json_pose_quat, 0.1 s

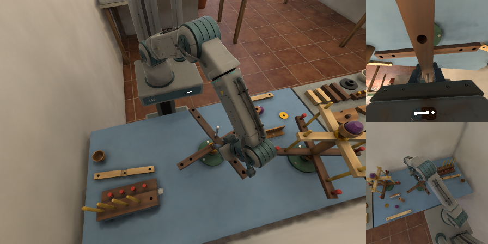R 524 179 173, -54 -17 -82, 30 -95 0, 30. Base. Camera 767 -11 799, -53 9 -84, 24 97 -5
{"arm": {"position": [0.524, 0.179, 0.173], "rotation": [0.045, 0.944, 0.143, -0.295], "gripper": 0.030}, "base": [0.000, 0.000, 0.000]}

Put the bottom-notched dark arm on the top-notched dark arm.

{"arm": {"position": [0.525, 0.179, 0.127], "rotation": [0.044, 0.944, 0.143, -0.294], "gripper": 0.000}}
